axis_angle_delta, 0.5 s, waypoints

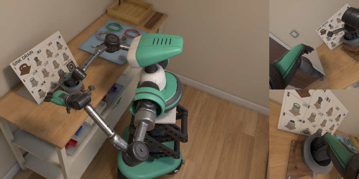R 574 57 108, 5 -1 -100, 71 -70 4, 0, tips 11 36 124, 21 48 123, 4 54 126, -13 60 123, -28 50 110. L 517 329 270, 32 -13 -94, -87 35 -34, 96, tips 15 12 123, 21 -106 124, 4 -106 125, -13 -107 122, -28 -104 102. Base. Camera 118 1066 1235, 4 -69 -72, -98 -15 10

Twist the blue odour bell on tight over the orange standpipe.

right position: -0.4 -0.3 -0.2; rotation: 0.02 0.04 1.00 15.5; gripper: 0.4; thumb: 0.0 -0.3 0.0; index: 0.0 0.3 0.0; middle: 0.0 0.3 0.0; ring: 0.0 0.3 0.0; little: 0.0 0.3 0.0
left position: 0.1 -0.1 0.0; rotation: 1.00 0.06 -0.08 0.1
base: 0.0 0.0 0.0
